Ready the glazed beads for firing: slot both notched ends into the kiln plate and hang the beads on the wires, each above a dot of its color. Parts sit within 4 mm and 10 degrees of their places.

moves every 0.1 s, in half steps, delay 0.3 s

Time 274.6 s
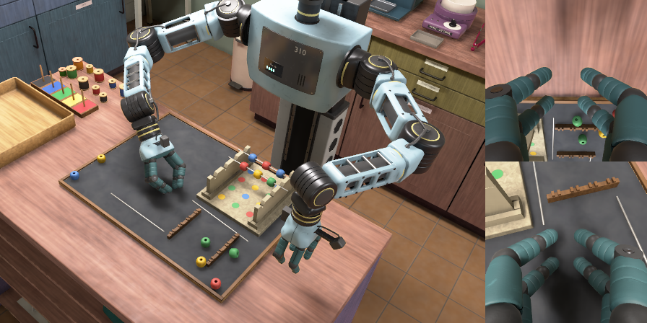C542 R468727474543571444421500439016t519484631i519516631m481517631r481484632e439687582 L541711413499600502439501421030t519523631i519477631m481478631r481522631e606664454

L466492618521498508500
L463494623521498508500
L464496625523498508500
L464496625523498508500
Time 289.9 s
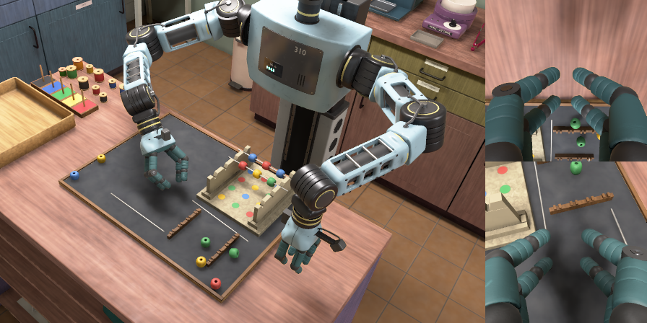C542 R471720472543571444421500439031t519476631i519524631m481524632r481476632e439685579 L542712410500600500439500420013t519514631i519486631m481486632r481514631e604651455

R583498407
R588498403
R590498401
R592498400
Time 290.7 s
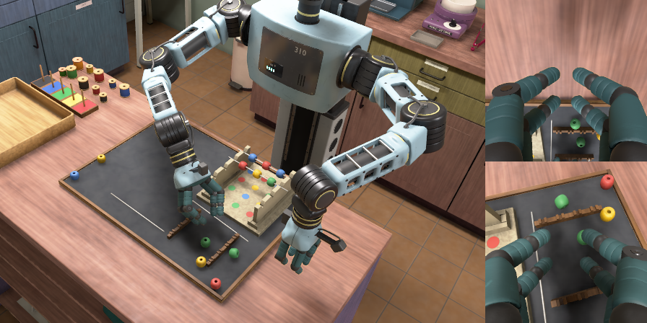C542 R497721441544571445421501438032t519476631i519524631m481524632r481476632e457684547 L542713410500600500439500420013t519514631i519486631m481486632r481514631e605651455

R549498448
R533498463
R518498482
R508498493
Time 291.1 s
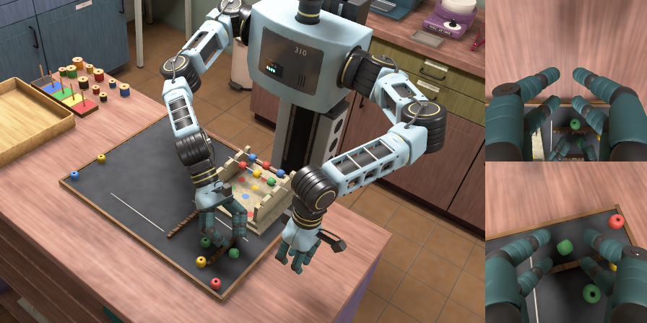C542 R509721428544571445421501438032t519476631i519524631m481524632r481476632e473681534 L542713410500600500439500420013t519514631i519486631m481486632r481514631e605651455

hold
hold
hold
hold
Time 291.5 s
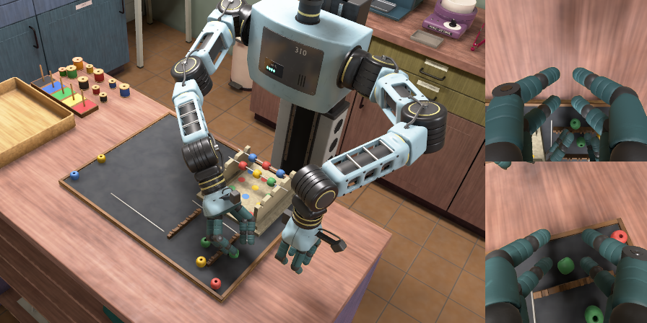C542 R511721425543571444421500439032t519476631i519524631m481524632r481476632e477680532 L542713410500600500439500420013t519514631i519486631m481486632r481514631e604651455

hold
R498498507
hold
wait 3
R490498509
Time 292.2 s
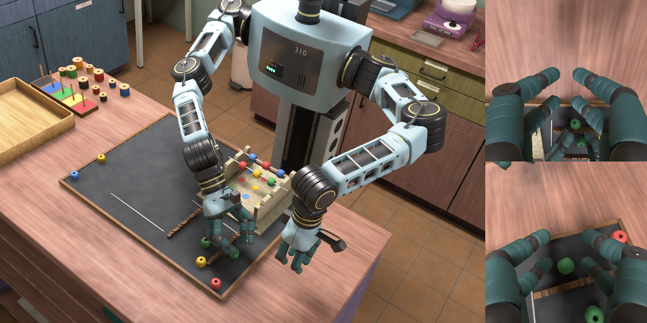C542 R511721425543571444421500439032t519476631i519524631m481524632r481476632e477680532 L542713410500600500439500420013t519514631i519486631m481486632r481514631e605651455

R477498515
R459500523
R446500528
R435502534
R433502534
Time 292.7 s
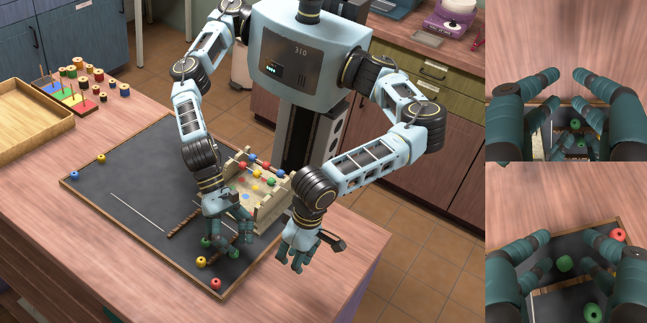C542 R509721426543571444421500439032t519476631i519524631m481524632r481476632e474681534 L542713410500600500439500420013t519514631i519486631m481486632r481514631e605651455

R444502529
R459500523
R475498516
hold
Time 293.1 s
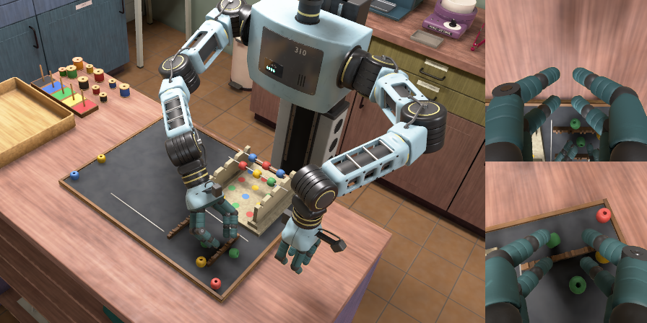C542 R499721431543571444421500439032t519476631i519524631m481524632r481476632e466682539 L542713410500600500439500420013t519514631i519486631m481486632r481514631e605651455

hold
hold
hold
R501506502
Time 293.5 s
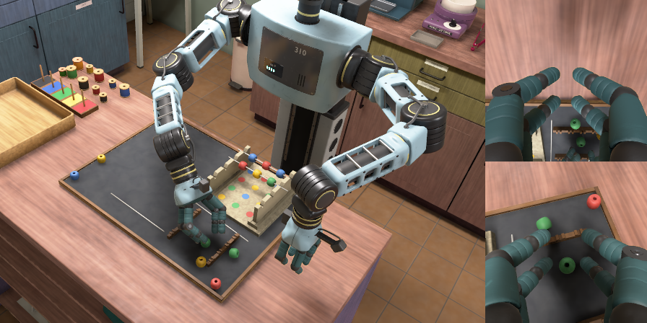C542 R494721433543571444421500439032t519476631i519524631m481524632r481476632e464683540 L542713410500600500439500420013t519514631i519486631m481486632r481514631e605651455

R501514502
R501526502
R499532502
R501528502
R499520504
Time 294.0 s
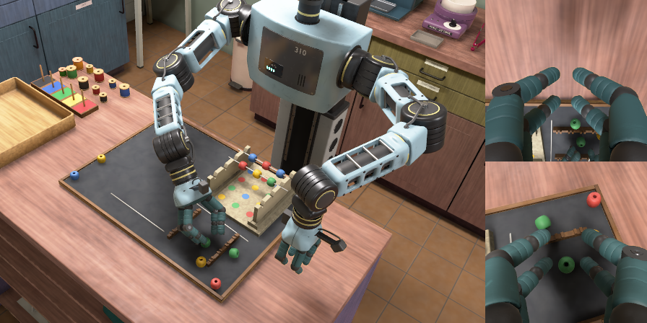C542 R494723432543571444421500439032t519476631i519524631m481524632r481476632e465684540 L542713410500600500439500420013t519514631i519486631m481486632r481514631e605651455

R501510504
hold
hold
hold
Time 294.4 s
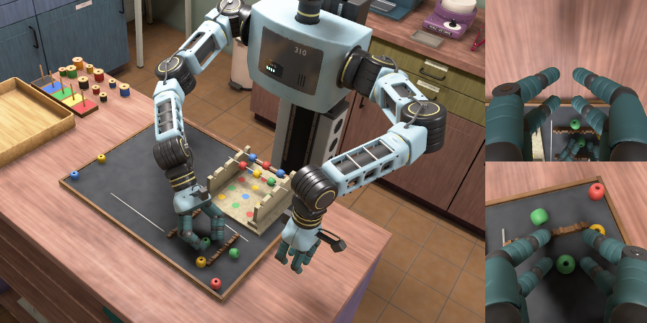C542 R494728432543571444421500439032t519476631i519524631m481524632r481476632e466685540 L542713410500600500439500420013t519514631i519486631m481486632r481514631e605651455

Rt500505500i500495500m500494500r500506500
R499498504500502500500
Rt500505500i500495500m500494500r500506500
Rt500504500i500495500m500496500r500504500
Rt500503499i500496499m500494498r500506498
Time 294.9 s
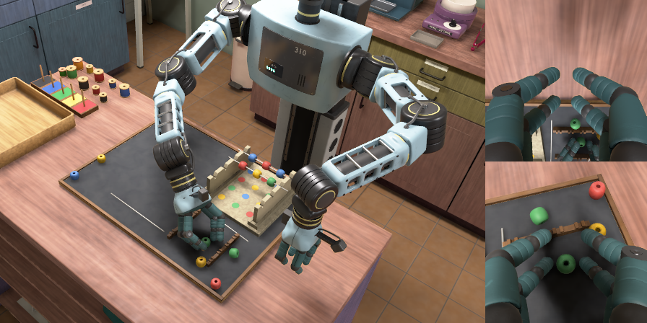C542 R494728432543571444421500439025t519479631i519521631m481521632r481479632e466685540 L542713410500600500439500420013t519514631i519486631m481486632r481514631e605651455

Rt500506498i500492497m500489496r500511496
R501492504t500501500i500499500m500498499r500502499
R499486504m500498500r500502500
R496478509
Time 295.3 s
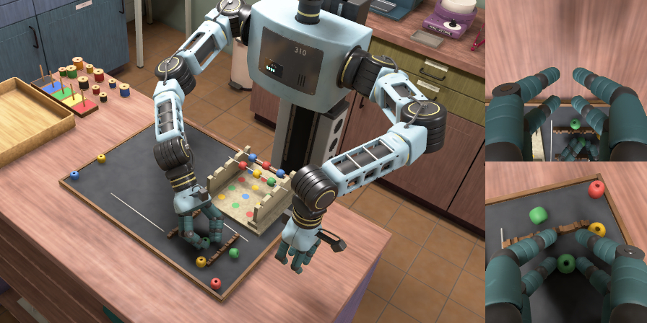C542 R494728432543571444420500440015t519484630i519516630m481518631r481482631e466685540 L542713410500600500439500420013t519514631i519486631m481486632r481514631e605651455

R489472518m500497499r500503499
R475472536500498500500m500496499r500504499
R462474555
R445484577m500495499r500505499
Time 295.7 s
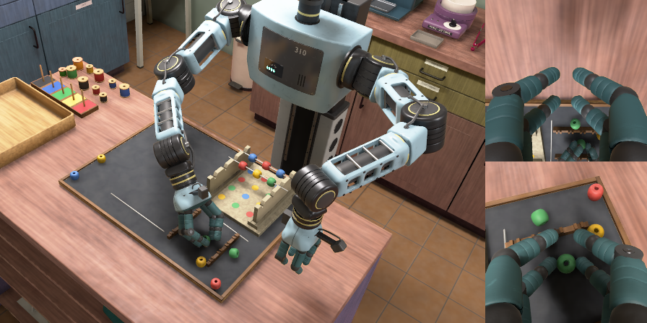C542 R494725433543571444420500440015t519484631i519516631m481519632r481481632e464684541 L542713410500600500439500420013t519514631i519486631m481486632r481514631e605651455

R435492592
R426498603
R425500606r500506498
R423500608m500494498
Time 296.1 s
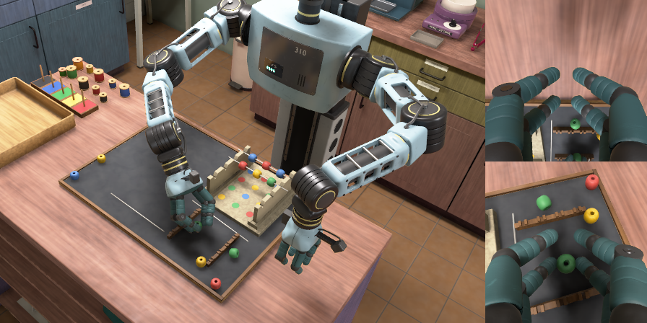C542 R486722444543571444421500439015t519484631i519516631m481518632r481482632e453685551 L542713410500600500439500420013t519514631i519486631m481486632r481514631e605651455

R423502608
R423502608r500507498
R423502608m500493498
R423502606
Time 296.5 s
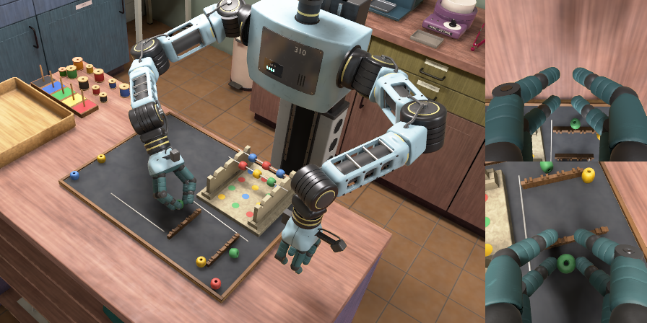C542 R475722459543571444421499439015t519484631i519516631m481518632r481482632e445686564 L542713410500600500439500420013t519514631i519486631m481486632r481514631e605651455

R423500606
R426504603r500508497
R429504598
R441510584m500492497
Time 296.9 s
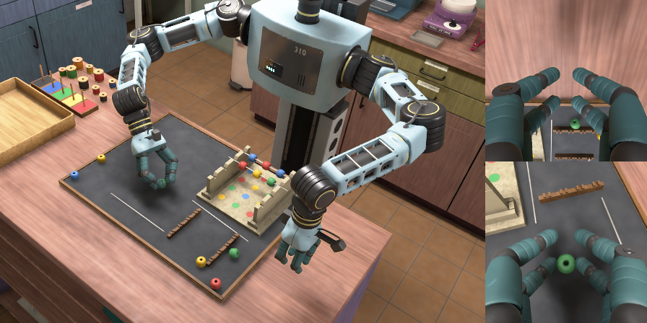C542 R460722478543571444421500439015t519484631i519516631m481518632r481482632e438686586 L542713410500600500439500420013t519514631i519486631m481486632r481514631e605651455

R453516566r500508497
R471522542r500509497
R484524523m500492497
R493520512500500500500m500491497
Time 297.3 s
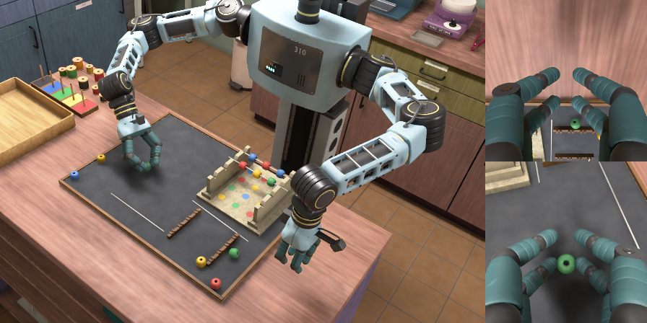C542 R449724493543571444421500439015t519484631i519516631m481518631r481482631e438684600 L542712410500600500439500420013t519514631i519486631m481486632r481514631e604651455

R499512504
Rr500510497
hold
hold
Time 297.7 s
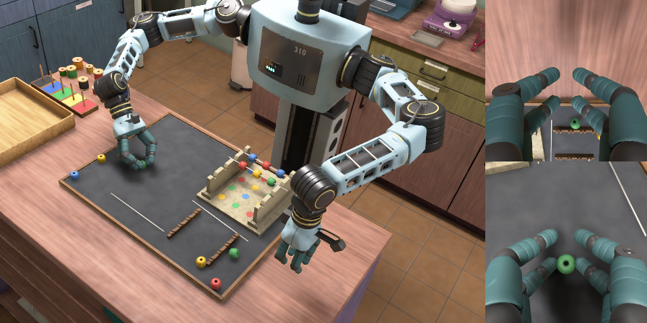C542 R447727496543571444421500439015t519484631i519516631m481518631r481482631e438684602 L542713410500600500439500420013t519514631i519486631m481486632r481514631e604651455

Rm500490497
Rr500511496
hold
R502500499
Rm500489497
Rr500511496
Rr500512496
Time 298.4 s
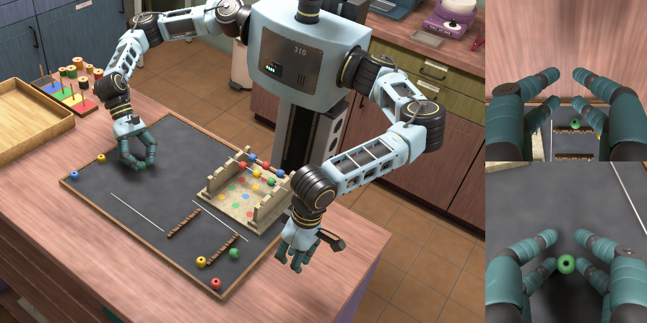C542 R447728496543571444421500439015t519484631i519516631m481518631r481482631e438684602 L542712410500600500439500420013t519514631i519486631m481486632r481514631e604651455

hold
hold
Rt500492500i500508500m500497497r500503497 L497500505499506498500
R501498502500502500500m500499497r500502497 L495502510497514497500
Rm500500498r500501498 L488504516494526493500
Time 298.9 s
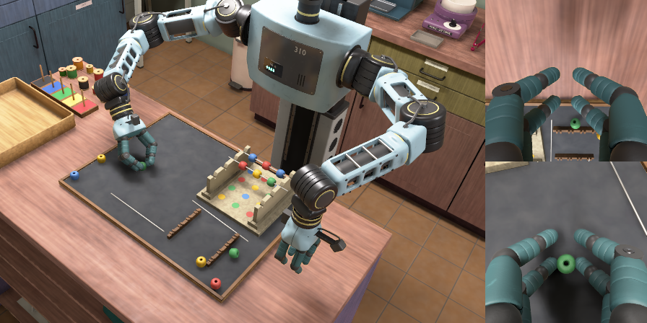C542 R447728495543571444421500439015t519484631i519516631m481518632r481483631e438684602 L542713410500600500439500420013t519514631i519486631m481486632r481514631e604651455

Rm500500499r500500499 L483506522491536492500
Rt500499500m500501499r500499499 L476508526490550488500
Rm500502500r500498500 L472510531489560484500
R502494501m500502500r500498500e496490495 L468512534487566483500
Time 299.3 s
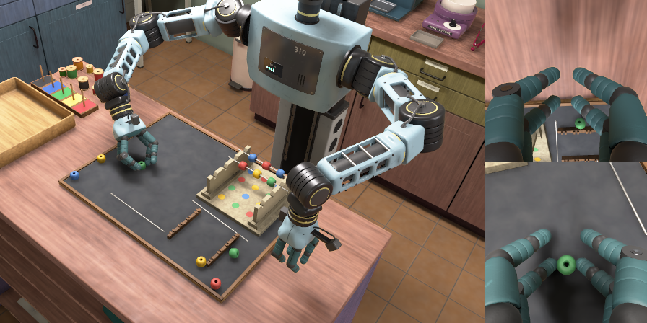C542 R447728495543571444420500440031t519476631i519523631m481519630r481481630e438684602 L540713412503600497430500428013t519514631i519486631m481486632r481514631e603651455

R502486501m500503501r500496501e497490497 L467512537485568484500
R500474500500502500500m500504501r500496501 L468512539485570484500
R496468501500510500500m500503501r500497501 L468512539487570483500
R487468498500524500500m500502501r500498501 L470512538487570483500
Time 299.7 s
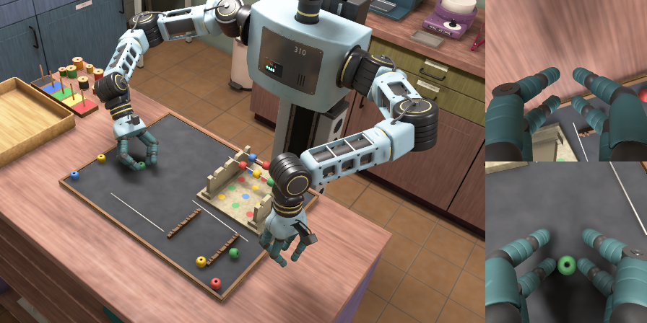C542 R447727495543571444420500440031t519476631i519524631m481521630r481479629e438683602 L535715417509599488409503458013t519514631i519486631m481486632r481514631e600650455

R478474496500538500500 L468512539487570483500e476490503
R471482492500554500500 L468512539487570483500e474488503
R464492492498566501500 L468512539487570483500
R462496490498574501500 L469514536487570483500
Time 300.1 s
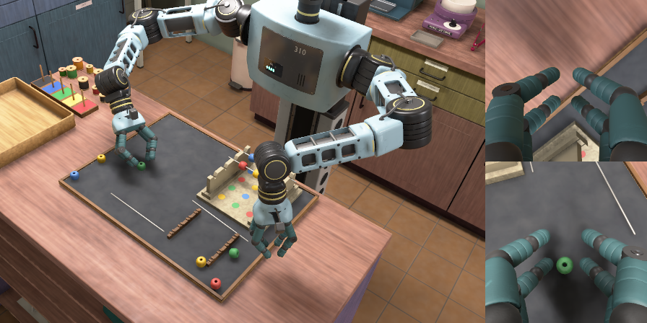C542 R445722495536571440414500449031t519476631i519524631m481524631r481476631e437681604 L530718423512596475401511497013t519514631i519486631m481486632r481514631e596649455

R459498489498576501500 L471514536487568485500
R461496488500576500500 L476512530488560487500
R459496487500576500500 L479510527490550488500
R459496489498576501500 L485506521493538492500
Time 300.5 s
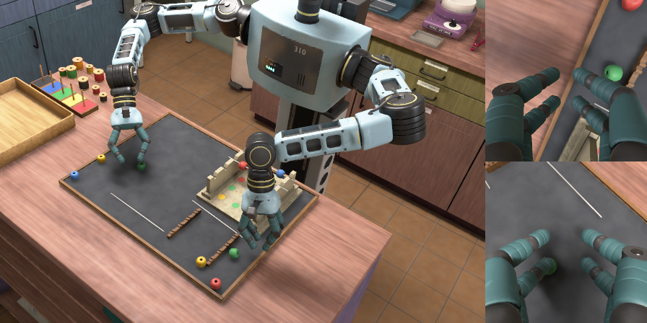C542 R439722493514571431402500481032t519476631i519524631m481524631r481476631e437679607 L524719428509593465407521531013t519514631i519486631m481486632r481514631e593647455

R457498490499578502500 L490504515494528493500
R457498490499578502500
R457498490501578502500
R459498489500578500500 L501500502500502500500
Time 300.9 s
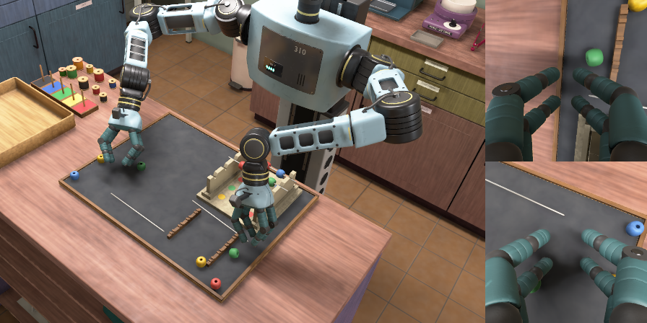C542 R430721491480571433404500529032t519476631i519524631m481524631r481476631e437680605 L520721432504590457422530556013t519514631i519486631m481486632r481514631e591647456

R457498490501580502500
R460498491501580502500
R460498491501578502500
R460498493501578502500e519510401
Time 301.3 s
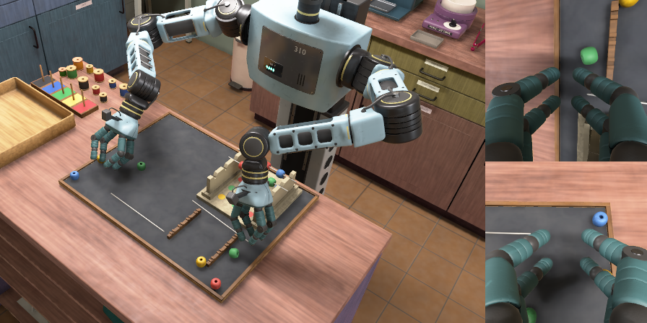C542 R423721489456571445423501563032t519476631i519524631m481524631r481476631e437684597 L520721432503590456425531558013t519514631i519486631m481486632r481514631e591647456

R460500493501578502500e518490399
R462500492502578501500e519468394
R462500492502578499500e522452391
R462498492502578499500e532444388
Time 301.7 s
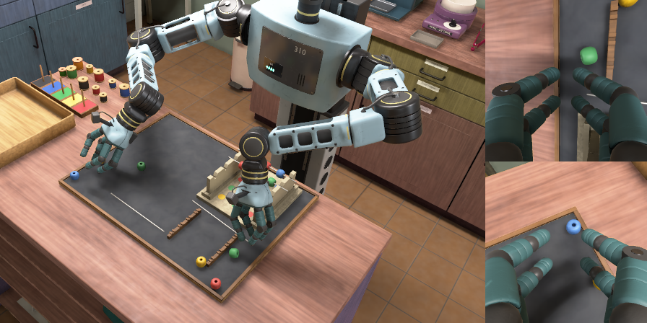C542 R414721488435571473463501593032t519476631i519524631m481524631r481476631e440687579 L520721432503590456425531558013t519514631i519486631m481486632r481514631e591647456

R460496493501576502500e543444390
R462494492501572502500e557450389
R467494493501566502500e572462391
R474494497500552500500
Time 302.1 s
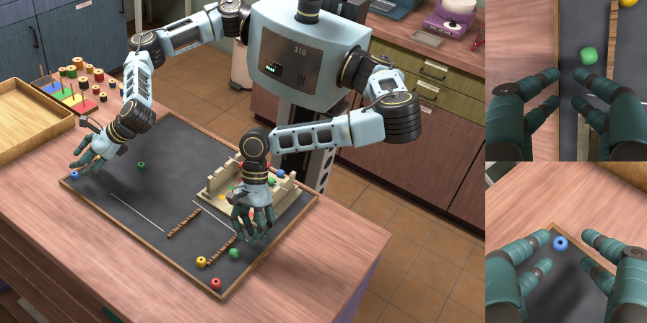C542 R408722487430571501501500600032t519476631i519524631m481524631r481476631e443681565 L520721432503590456425531558013t519514631i519486631m481486632r481514631e591647456

R485496498500538500500
R492498502500522500500
hold
hold
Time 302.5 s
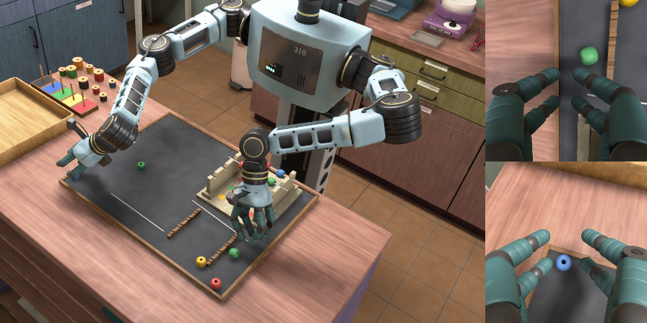C542 R402721486434571526537500593032t519476631i519524631m481524631r481476631e453674548 L520722432503590456425531558013t519514631i519486631m481486632r481514631e591647456

L501498502
hold
hold
hold
R504498505
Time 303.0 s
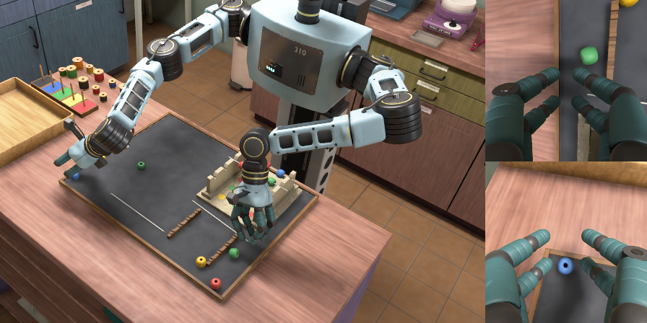C542 R401721486436570531543500590032t519476631i519524631m481524631r481476631e459674542 L520721432503590456425531558013t519514631i519486631m481486632r481514631e591647456

L502498501
R504498507
hold
hold
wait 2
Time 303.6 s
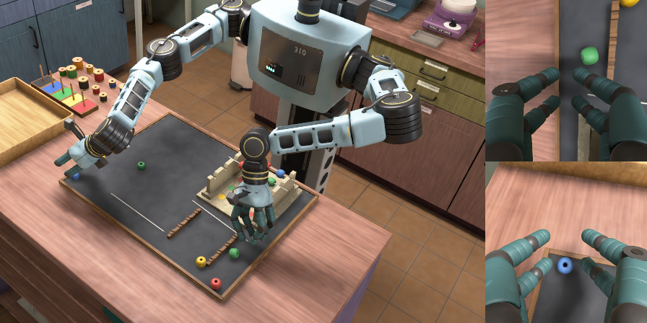C542 R402721486436570531543500590032t519476631i519524631m481524631r481476631e458674543 L520721432503590456425531558013t519514631i519486631m481486632r481514631e591647456

R501508502t500502499i500497499m500496499r500503499
R499518502t500506499i500492498m500491498r500508498 L501500502
R499526502t500502500i500498500m500497500r500502500
R501526504t500504499i500494499m500494499r500506499
R504522505t500498501i500503501m500503501r500497501
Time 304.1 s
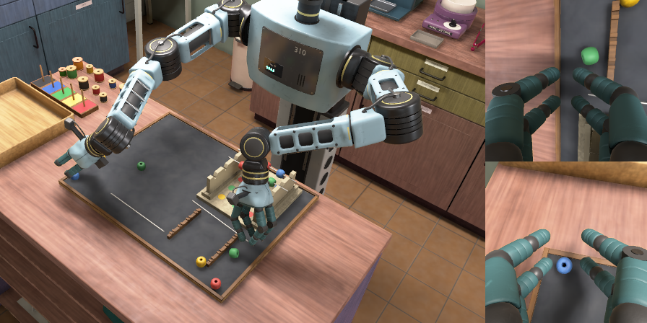C542 R402722486436571531543500590029t519477631i519523630m481523631r481477630e459674543 L520721432503590456425531558013t519514631i519486631m481486632r481514631e591647456

R504516505i500503501
R502510506m500504501
R502506506
hold
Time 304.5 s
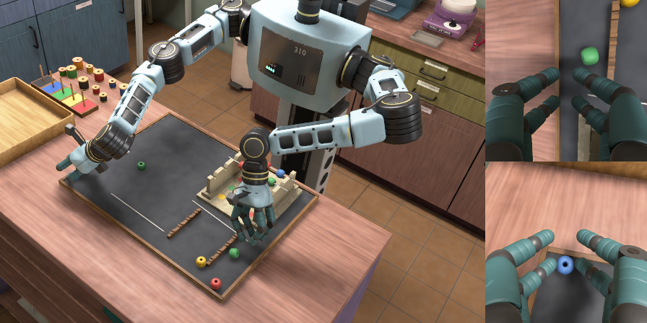C542 R401726486436570531543500590024t519479631i519519630m481519630r481480630e460676542 L520722432503590456425531558013t519514631i519486631m481486632r481514631e591647456

hold
hold
Rt500506500i500496500m500495500r500504500
R502498506498500501500
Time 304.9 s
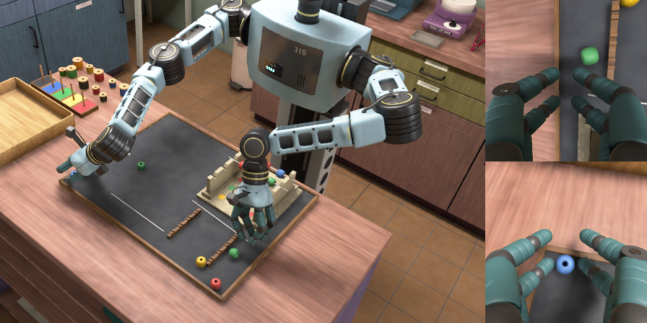C542 R401728486436570531543500590028t519478631i519522631m481522631r481478631e460676542 L520721432503590456425531558013t519514631i519486631m481486632r481514631e591647456

Ri500496500r500504500
Rt500501500i500499500m500499500r500500501
R503500503t500503499i500496499m500494498r500505499
R503498503t500506497i500492497m500490496r500509497
R503492503t500499500i500498501m500498500r500504500
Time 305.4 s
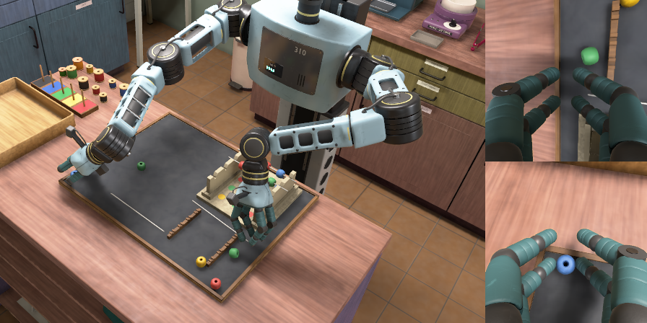C542 R401728486436571530543500590019t519483631i519519631m481518631r481480631e459676543 L520722432503590456425531558013t519514631i519486631m481486632r481514631e591647456

R505486503t500498501i500501501r500504500
R511476503
R521472502r500505499
R544474502m500497499r500505499
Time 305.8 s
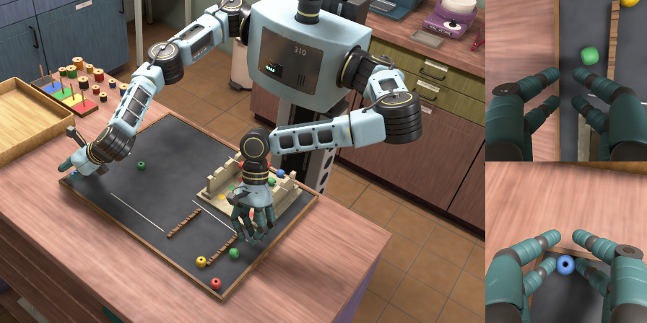C542 R401727486436571530543500590012t519486630i519514630m481518631r481481631e459676543 L520722432503590456425531558013t519514631i519486631m481486632r481514631e591647456

R564482498m500496499r500505499
R574498497502500499500m500495499r500505499
R570512498e507502494
R554522499m500494499r500505498
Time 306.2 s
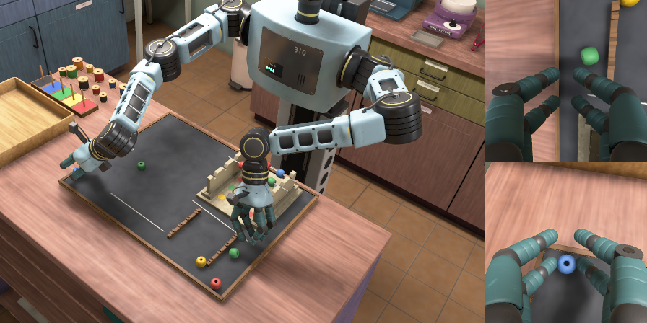C542 R404724486436571530543501590016t519484631i519516631m481519632r481482632e457675544 L520721432503590456425531558013t519514631i519486631m481486632r481514631e591647456

R534524501r500506498
R515520502m500494498
R505514503m500493498
Rr500506498
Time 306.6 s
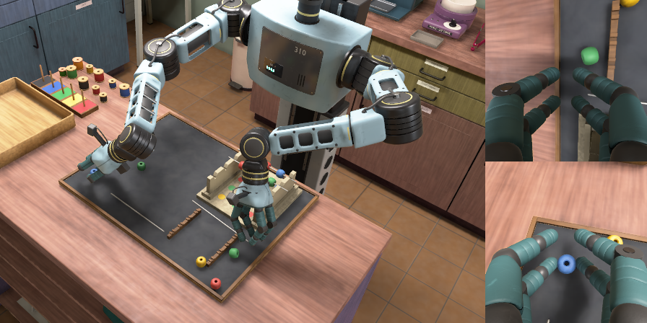C542 R416725485436570530543500590016t519484631i519516631m481519632r481482632e457675544 L520722432503590456425531558013t519514631i519486631m481486632r481514631e591647456

hold
Rm500492497r500507498
hold
Rm500492497r500507497
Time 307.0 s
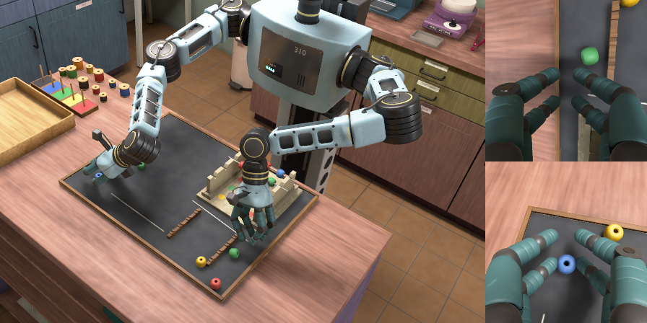C542 R417728485436570531543500590016t519484631i519516631m481518632r481482632e457676544 L520721432503590456425531558013t519514631i519486631m481486632r481514631e591647456

Rm500492497
Rr500508497
Rm500491497
hold
